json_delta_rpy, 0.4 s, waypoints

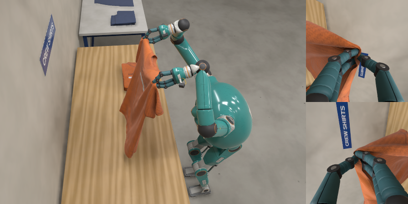R 492 -200 1484, 94 -2 -34, -34 0 -94, 0, tips 0 -4 145, 12 3 147, -12 4 147. L 488 198 1488, 95 0 -32, 32 1 95, 0, tips 0 8 145, 12 -4 147, -12 -3 147. Base. Camera 664 1175 2375, -12 -69 -72, -99 14 3

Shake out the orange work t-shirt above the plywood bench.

{"right": {"position": {"x": -9.0, "y": 0.4, "z": -14.2}, "rotation": {"roll": 0.0, "pitch": 0.5, "yaw": 0.1}, "thumb": {"thumb_x": 0.0, "thumb_y": 28.9, "thumb_z": -19.5}, "index": {"index_x": 0.0, "index_y": -23.8, "index_z": -13.9}, "middle": {"middle_x": 0.0, "middle_y": -24.6, "middle_z": -13.9}}, "left": {"position": {"x": -10.1, "y": 0.2, "z": -14.1}, "rotation": {"roll": 0.0, "pitch": 0.6, "yaw": -0.1}, "thumb": {"thumb_x": 0.0, "thumb_y": -29.1, "thumb_z": -18.7}, "index": {"index_x": 0.0, "index_y": 24.1, "index_z": -14.1}, "middle": {"middle_x": 0.0, "middle_y": 23.1, "middle_z": -13.7}}, "base": {"forward": 0.0, "left": 0.1, "turn_left": 0.0}}
